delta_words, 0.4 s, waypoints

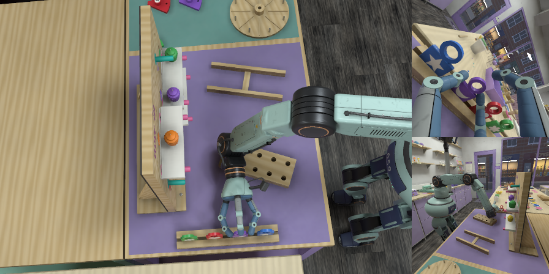R 21 1292 194, 7 10 -99, -87 -48 -11, 50, tips 0 -33 146, 28 16 147, -29 17 147. Base. Camera 1368, -6 94 35, 100 6 0

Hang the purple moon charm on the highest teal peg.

R left 1 away 1 tipaway 0 close 29t500515501i485492500m515491500
